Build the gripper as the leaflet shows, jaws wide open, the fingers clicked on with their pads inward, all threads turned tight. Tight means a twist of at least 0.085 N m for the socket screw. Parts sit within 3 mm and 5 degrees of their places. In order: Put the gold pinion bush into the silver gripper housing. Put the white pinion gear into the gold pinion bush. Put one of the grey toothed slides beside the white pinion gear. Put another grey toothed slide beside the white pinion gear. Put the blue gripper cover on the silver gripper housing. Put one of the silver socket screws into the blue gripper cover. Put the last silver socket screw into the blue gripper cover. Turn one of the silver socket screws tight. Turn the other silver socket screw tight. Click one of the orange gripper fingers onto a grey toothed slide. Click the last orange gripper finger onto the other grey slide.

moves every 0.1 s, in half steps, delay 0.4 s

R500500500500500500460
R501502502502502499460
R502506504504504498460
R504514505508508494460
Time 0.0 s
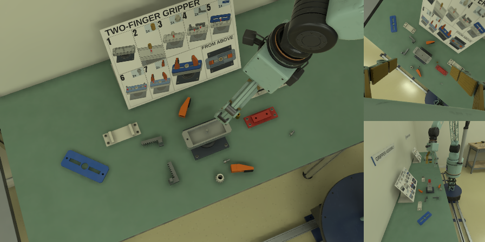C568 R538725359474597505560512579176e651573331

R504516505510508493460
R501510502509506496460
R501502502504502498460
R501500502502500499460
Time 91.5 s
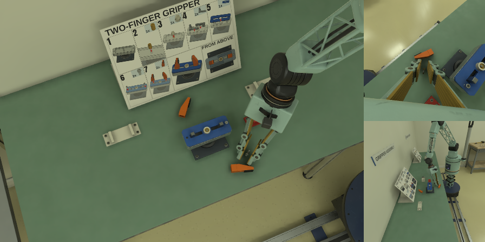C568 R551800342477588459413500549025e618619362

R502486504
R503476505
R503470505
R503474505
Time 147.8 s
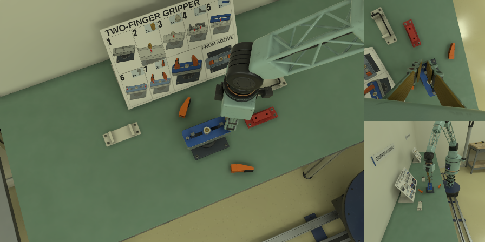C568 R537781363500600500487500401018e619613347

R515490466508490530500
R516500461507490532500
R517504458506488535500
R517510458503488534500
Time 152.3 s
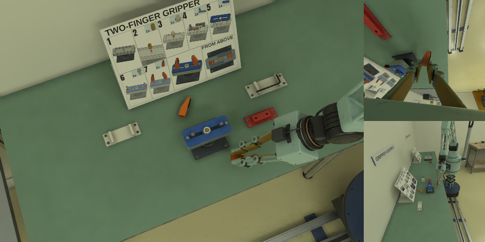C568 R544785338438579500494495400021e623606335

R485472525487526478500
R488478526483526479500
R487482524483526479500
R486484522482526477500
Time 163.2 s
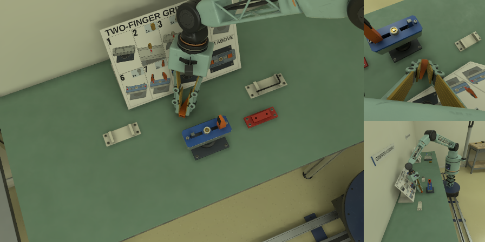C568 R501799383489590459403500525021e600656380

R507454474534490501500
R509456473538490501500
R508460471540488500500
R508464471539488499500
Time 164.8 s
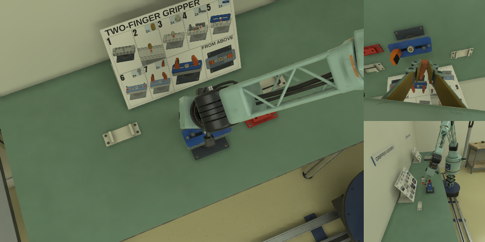C568 R507774363483590540402486489021e610620325

R506498471541490502500
R506502471541490502500
R506504471539488503500
R507510472538490504500
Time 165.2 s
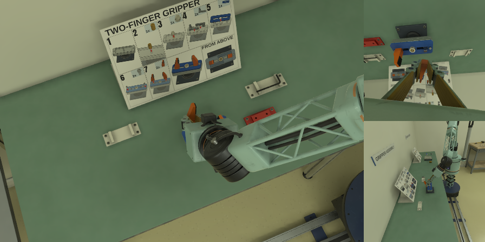C568 R508772358477578558403488478021e610621314

R506514477535492503500
R504516480528494502500
R502516486519496502500
R501512493512496501500
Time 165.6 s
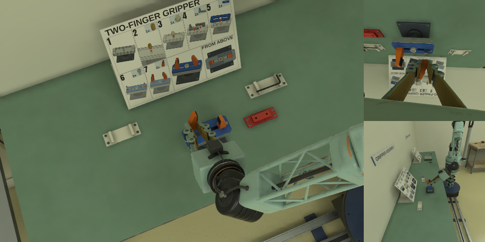C568 R510772351470557576406495467021e605631298

R501508497504498500500
hold
hold
hold
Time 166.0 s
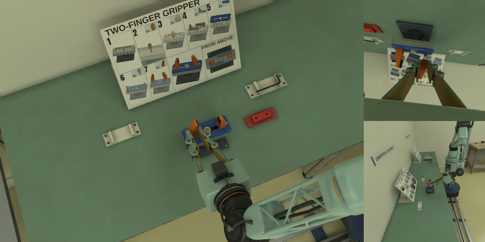C568 R511775347466543583407499462021e601639291

hold
R501502502
R499508503496502500500
R499510503495504498500
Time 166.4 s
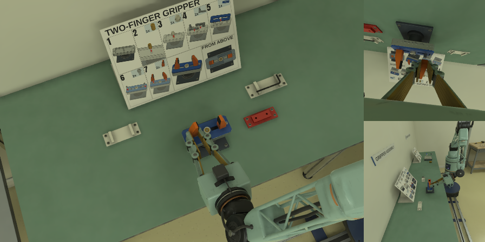C568 R511775347465542584408500462021e601639291

R500508500
R500506500
R500508500
R500510500
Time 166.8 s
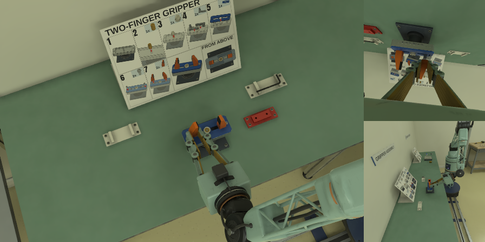C568 R510777347467544583407499463021e601640291

R502512499
R500510500
R500510500
R500510500
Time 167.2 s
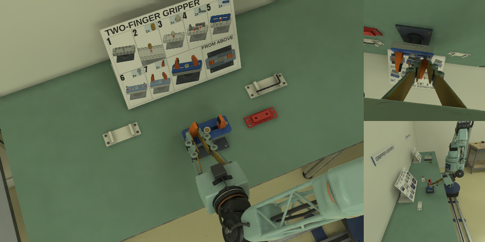C568 R510778347467545583407500463021e600640291

R502510499
R500510500
R499510498
R499514498
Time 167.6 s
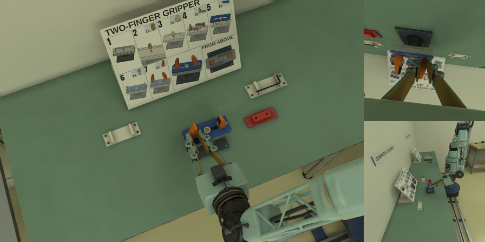C568 R510780347467545583407500463021e599642291

R500518500
R500520500
hold
hold
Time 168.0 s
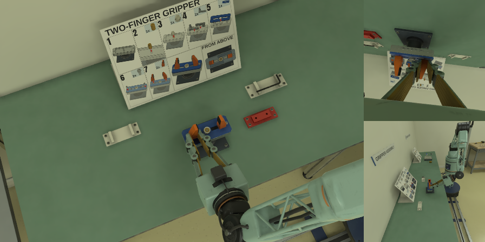C568 R511781347467543584407500463021e598644291

R500510500
R499502498
R497498499
R497496499
hold
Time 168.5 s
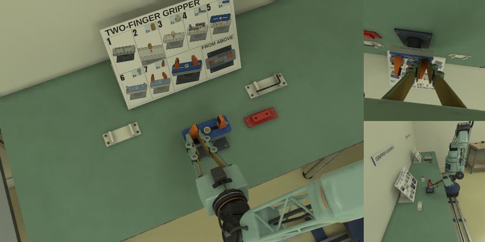C568 R511782347467543584407500463021e598645290

hold
R500500500
hold
hold
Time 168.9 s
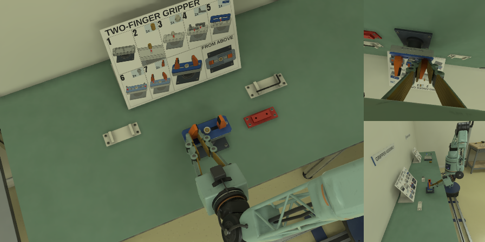C568 R510782348467544583407500463021e599644291

hold
R500500500500500500515
hold
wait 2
R499498498
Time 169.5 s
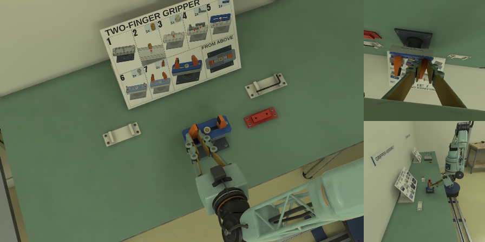C568 R510782348467544583407500463021e599644291

R499494494
R501490488497500499500
R506486484
R508480480500500500500
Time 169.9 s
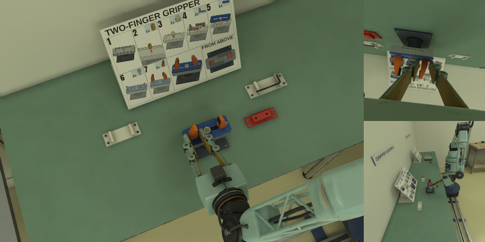C568 R510782348467544583407500463036e598644291

R510474475
R511464472
R512452470
R512442470
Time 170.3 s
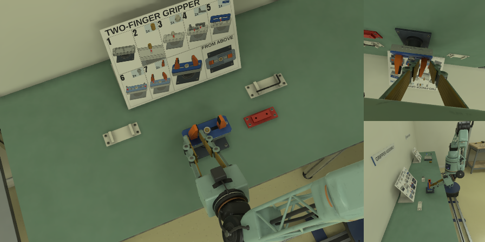C568 R511779345467545583407500463036e601641289

R513434467
R514432469
R511438472
R507450479
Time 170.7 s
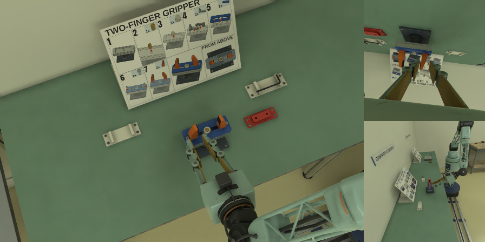C568 R513772340466545583407500463036e604636287

R506466484
R503480492
R501490497
hold
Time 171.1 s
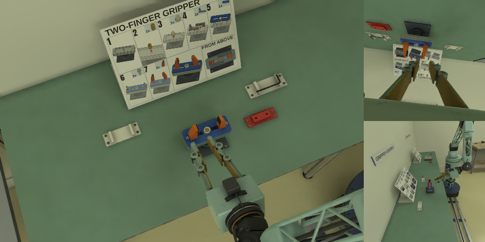C568 R516756332466545583407499462036e614624284

hold
hold
hold
hold
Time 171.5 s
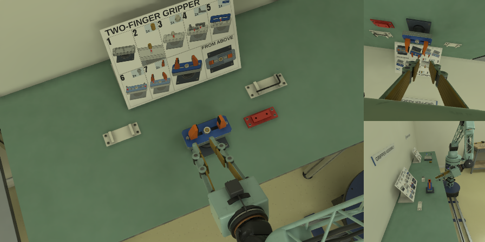C568 R517753331467545583407500463036e615622283

hold
hold
hold
hold
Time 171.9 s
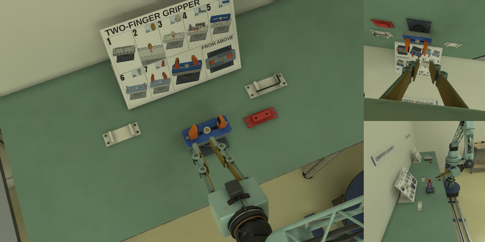C568 R517753331467545583407500463036e615623283

hold
hold
hold
hold
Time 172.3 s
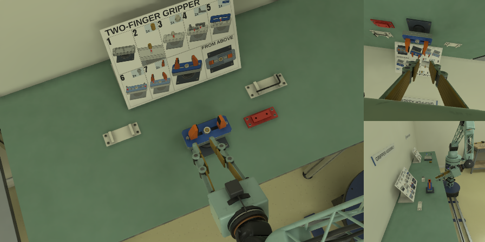C568 R517753331467545583407500463036e615623283

hold
hold
hold
hold
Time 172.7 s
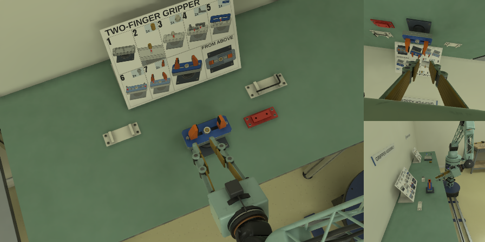C568 R517753331467545583407500463036e615623283

done
